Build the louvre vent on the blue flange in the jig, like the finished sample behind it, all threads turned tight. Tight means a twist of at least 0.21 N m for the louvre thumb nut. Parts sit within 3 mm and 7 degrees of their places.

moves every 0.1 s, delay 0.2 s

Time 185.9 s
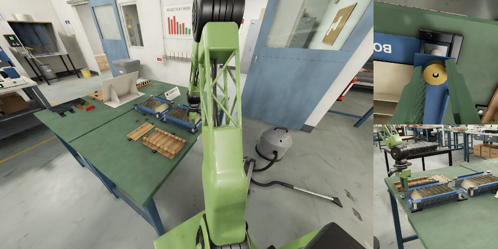C537 R513645436500600500469500405025e520490366

R501500500500542500500
R501500500500542500500
R501500500500542500500
R501500499500534500511
R501500499500517500500
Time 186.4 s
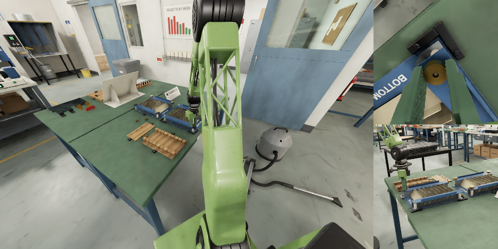C537 R513645436500600500411500454025e521490366

hold
hold
R499500500500492500500
R499500500500477500500
R500500501500465500500
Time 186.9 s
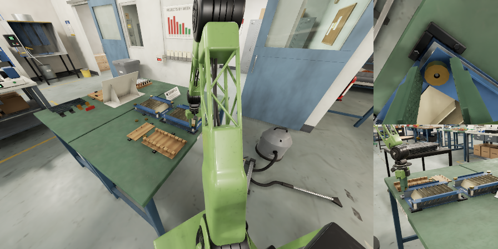C537 R513645436500600500406500467036e521490366

R501500500500460500500
R500500500500459500500
R500500500500460500500
R500500500500460500500
R500500500500460500500
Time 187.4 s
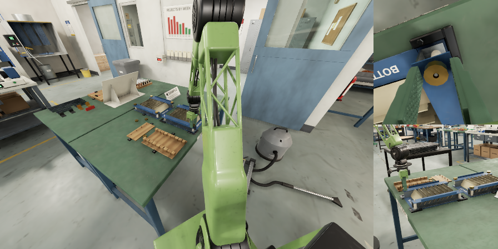C537 R513645436500600500453500412036e521490366

R500500500500460500500
R500500500500459500500
R500500500500459500500
R500500500500460500500
R500500500500460500500
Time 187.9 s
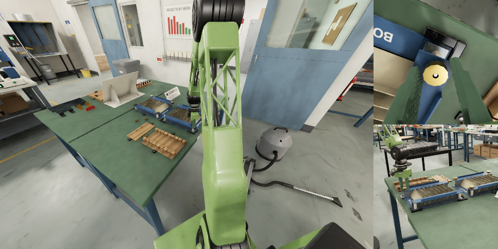C537 R513645436500600500526500404036e520490366

R500500500500460500500
R500500500500460500500
R500500500500460500500
R500500500500460500500
R500500500500460500500
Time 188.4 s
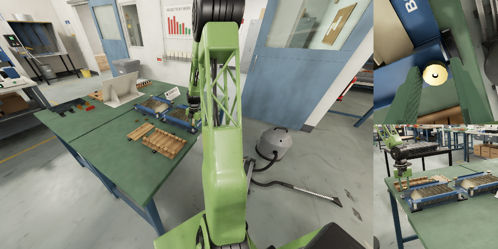C537 R513645436500600500585500447036e520490366

R500500500500459500500
R500500500500459500500
R500500500500460500500
R500500500500460500500
R500500500500460500500
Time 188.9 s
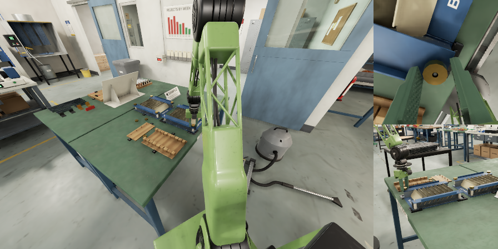C537 R513645436500600500598500520036e521490366

R500500500500460500500
R500500500500460500500
R500500500500460500500
R500500500500460500500
R500500500500459500500
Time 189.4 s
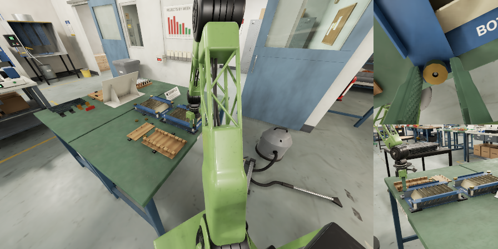C537 R513645436500600500564500577036e521490366

R500500500500459500500
R500500500500460500500
R500500500500460500500
R500500500500460500500
R500500500500460500500
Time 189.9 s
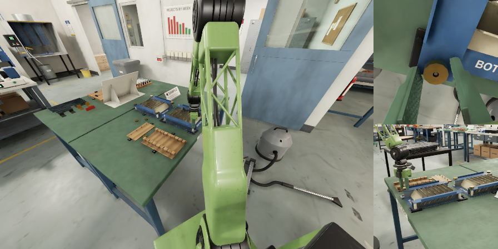C537 R513645436499600500486500599036e521490366

R500500500500460500500
R500500500500459500500
R500500500500459500500
R500500500500460500500
R500500500500463500464
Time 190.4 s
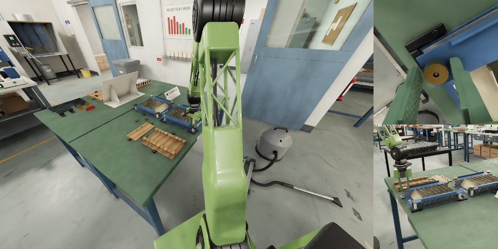C537 R513645436500600500421500562036e521490366

R500500500500477500500
R500500500500492500500
hold
R500500500500500500500
hold
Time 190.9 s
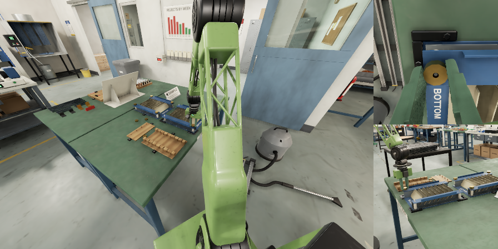C537 R513645436500600500405500530025e521490366

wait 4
R500499499
hold
hold
R500499499500518500500
R500499499500535500500
R500499499500541500500
R500499499500541500500
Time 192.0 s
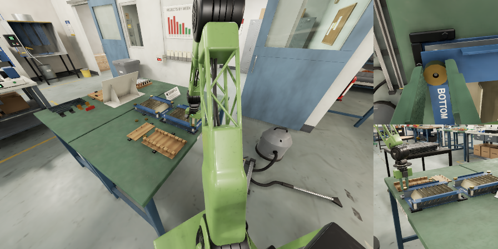C537 R513645436500600500411500546025e521490366

R500499499500541500500
R500499499500541500500
R500499499500541500500
R500499499500541500500
R500499499500541500500
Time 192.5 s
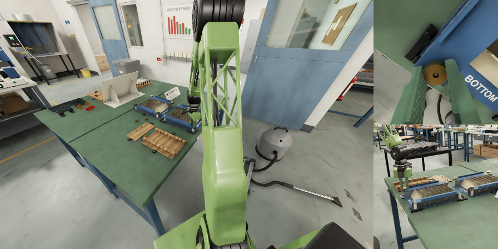C537 R513645436499600500467500594025e521490366

R500499499500541500500
R500499499500541500500
R500499499500541500500
R500499499500542500500
R500499499500542500500
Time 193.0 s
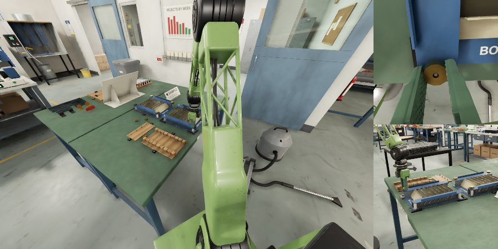C537 R513645436500600500548500588025e521490366

R500499499500541500500
R500499499500541500500
R500499499500541500500
R500499499500541500500
R500499499500541500500
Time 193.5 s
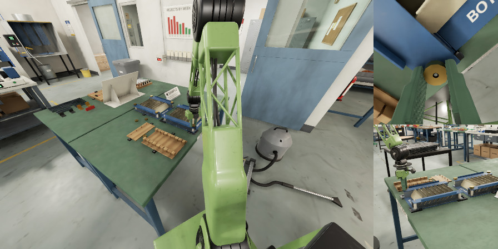C537 R513645436500600501593500538025e521490366

R500499499500541500500
R500499499500541500500
R500499499500541500500
R500499499500541500500
R500499499500541500500
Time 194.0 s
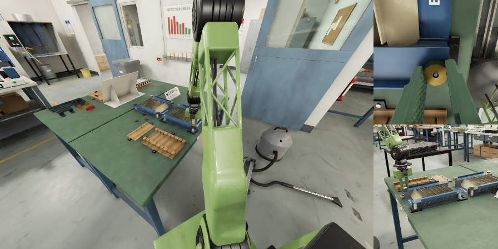C537 R513645436500600501590500457025e520490366

R500499499500541500500
R500499499500541500500
R500499499500541500500
R500499499500541500500
R500499499500541500500
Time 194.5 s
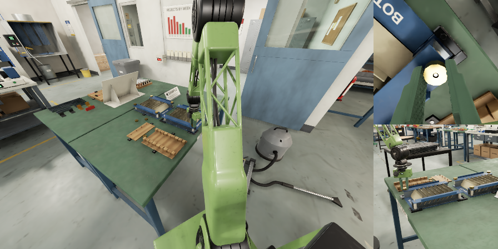C537 R513645436500600500543500410025e520490366

R500499499500541500500
R500499499500541500500
R500499499500541500500
R500499499500541500500
R500499499500541500500
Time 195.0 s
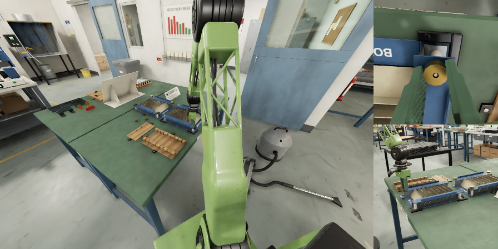C537 R513645436500600500463500407025e520490366

R500499499500541500500
R500499499500541500500
R500499499500541500511
R500499499500529500500
R500500500500513500500
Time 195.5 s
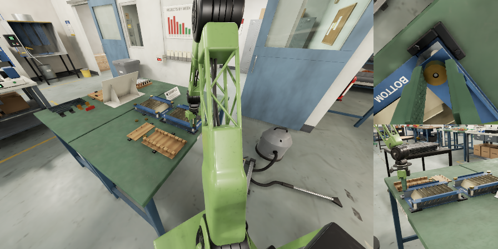C537 R513645436500600500409500458028e520490366

hold
R500500500
R500499499500488500500
R500500500500471500500
R500500500500462500500
